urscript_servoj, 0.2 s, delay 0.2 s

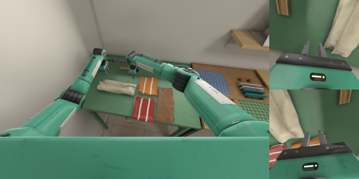R joints 67 1 -82 48 62 -76 -31, 729 8 846, 11 -3 -99, 98 -18 12, 30. L joints 49 11 -25 51 25 -89 -88, 771 245 845, 11 -1 -99, -98 17 -11, 30. Torso joints 725. Base. Head 0 55. Camera 130 1 1505, 57 0 -82, 0 -100 0
servoj([1.1645, 0.0211, -1.4330, 0.8324, 1.0742, -1.3317, -0.5425]) # right
rq_move(185) # right
servoj([0.8560, 0.1877, -0.4384, 0.8963, 0.4384, -1.5492, -1.5338]) # left
rq_move(184) # left
set_torso([0.725])
set_base([0.000, 0.000, 0.0000])
set_head([0.0002, 0.9609])

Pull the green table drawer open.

servoj([1.1910, 0.0737, -1.4430, 0.9739, 1.0396, -1.3606, -0.4551]) # right
servoj([0.8229, 0.2199, -0.4214, 1.0387, 0.4472, -1.5898, -1.5064]) # left
set_base([0.000, 0.000, 0.0001])
